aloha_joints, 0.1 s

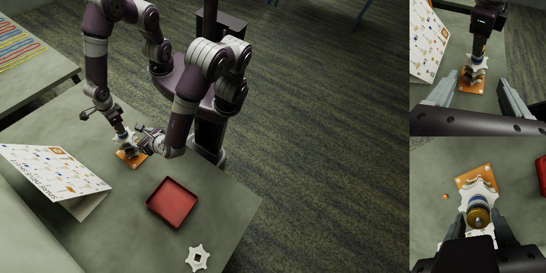R joints -4 14 28 109 0 28 -162, 390 -165 266, 0 0 -100, 24 97 0, 49. L joints -1 10 43 98 -108 -59 -147, 393 -1 335, -1 -82 -58, -100 2 -1, 71. Torso joints 801. Base. Camera 585 408 1001, -45 -27 -85, -57 82 4
[-0.022, 0.180, 0.757, 1.713, -1.888, -1.036, -2.570, 0.76, -0.074, 0.248, 0.491, 1.910, 0.000, 0.495, -2.828, 0.52, 0.801, 0.000, 0.000, 0.000]

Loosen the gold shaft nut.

[-0.022, 0.179, 0.757, 1.715, -1.888, -1.036, -2.570, 0.76, -0.074, 0.248, 0.494, 1.909, 0.004, 0.494, -2.395, 0.52, 0.801, 0.000, 0.000, 0.000]
